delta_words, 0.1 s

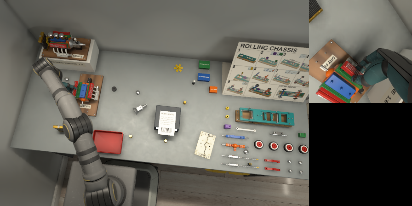R -396 1059 422, 69 72 -7, -71 69 15, 12, tips 12 25 105, 17 49 106, 3 51 105. Base. Camera 1153, 0 95 31, 100 0 0

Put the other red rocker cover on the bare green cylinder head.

R right 1 down 1 tipnear 1 tipleft 1 close 12t502516495i500488496m500496499 B500500500
